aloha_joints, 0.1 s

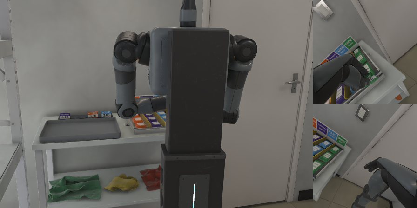R joints 9 -3 14 143 3 -115 -10, 424 -316 252, 0 0 -100, 100 0 0, 96, tips 17 -13 122, 29 106 123, 6 107 125, -18 107 121. L joints 24 9 -73 107 -12 -99 81, 397 -105 83, 0 0 -100, -100 -6 0, 0, tips 17 -37 124, 24 -53 125, 6 -53 125, -13 -41 58. Torso joints 759. Base. Camera -1057 233 511, 97 -11 -24, -10 -99 2
[0.422, 0.149, -1.272, 1.862, -0.211, -1.733, 1.406, 0.00, 0.017, -0.037, 0.124, 0.024, -0.053, 0.125, 0.006, -0.053, 0.125, -0.013, -0.041, 0.058, 0.154, -0.050, 0.243, 2.501, 0.053, -1.999, -0.176, 1.00, 0.017, -0.013, 0.122, 0.029, 0.106, 0.123, 0.006, 0.107, 0.125, -0.018, 0.107, 0.121, 0.759, 0.000, 0.000, 0.000]

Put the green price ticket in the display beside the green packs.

[0.430, 0.129, -1.279, 1.834, -0.223, -1.751, 1.418, 0.00, 0.018, -0.045, 0.121, 0.024, -0.047, 0.123, 0.006, -0.049, 0.123, -0.013, -0.041, 0.058, 0.154, -0.050, 0.245, 2.500, 0.055, -1.999, -0.177, 1.00, 0.017, -0.013, 0.122, 0.029, 0.106, 0.124, 0.006, 0.107, 0.125, -0.018, 0.107, 0.121, 0.759, 0.000, 0.000, 0.000]
